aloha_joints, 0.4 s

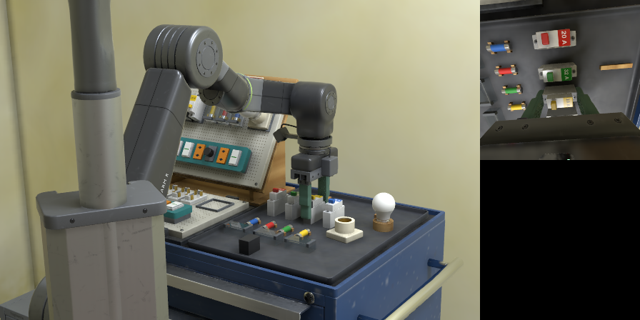R joints 53 45 58 0 77 -86, 371 -527 30, 0 0 -100, 54 -84 0, 57. Torso joints 421. Base. Camera -986 140 547, 90 -34 -26, -36 -93 -2
[0.931, 0.779, 1.013, 0.000, 1.352, -1.503, 0.52, 0.421, 0.000, 0.000, 0.000]

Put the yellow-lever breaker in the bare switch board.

[0.908, 0.707, 0.956, 0.000, 1.480, -1.480, 0.43, 0.421, 0.000, 0.000, 0.000]
